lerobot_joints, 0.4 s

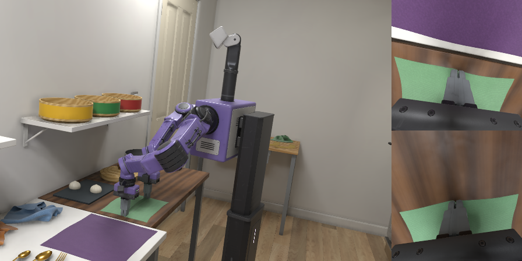R joints 86 -17 58 79 -68 -69 15, 334 151 813, 0 -1 -100, -98 -19 0, 2. L joints 130 111 15 128 -100 -84 -23, 293 373 813, 0 -1 -100, 98 19 0, 2. Torso joints 813. Base. Camera -567 1549 1457, 43 -88 -18, -88 -45 11
{"right_j1.pos": 86.0, "right_j2.pos": -17.4, "right_j3.pos": 57.8, "right_j4.pos": 78.7, "right_j5.pos": -68.4, "right_j6.pos": -69.5, "right_j7.pos": 14.8, "right_grip.pos": 2, "left_j1.pos": 130.3, "left_j2.pos": 110.8, "left_j3.pos": 14.8, "left_j4.pos": 127.9, "left_j5.pos": -100.0, "left_j6.pos": -84.3, "left_j7.pos": -22.8, "left_grip.pos": 2, "t1.pos": 812.8, "forward.pos": 0.0, "left.pos": 0.0, "turn_left.pos": 0.0}

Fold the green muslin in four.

{"right_j1.pos": 89.1, "right_j2.pos": -15.0, "right_j3.pos": 61.1, "right_j4.pos": 81.9, "right_j5.pos": -66.3, "right_j6.pos": -72.8, "right_j7.pos": 15.8, "right_grip.pos": 2, "left_j1.pos": 127.8, "left_j2.pos": 111.2, "left_j3.pos": 22.0, "left_j4.pos": 131.1, "left_j5.pos": -94.6, "left_j6.pos": -90.1, "left_j7.pos": -20.9, "left_grip.pos": 1, "t1.pos": 812.5, "forward.pos": 0.0, "left.pos": 0.0, "turn_left.pos": 0.0}
